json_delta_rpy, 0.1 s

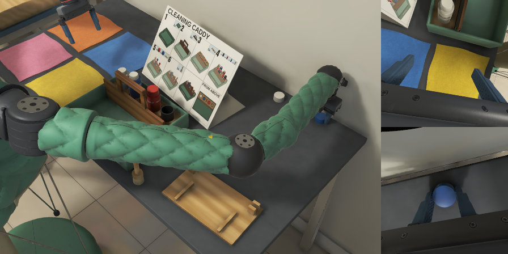R 825 -837 819, 17 -4 -98, -25 -97 0, 40. L 584 37 1025, -9 -39 -92, -98 22 0, 110. Base. Camera -372 -985 1929, 59 35 -72, 51 -86 0

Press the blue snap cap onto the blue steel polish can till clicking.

{"right": {"grip": 0.27}}
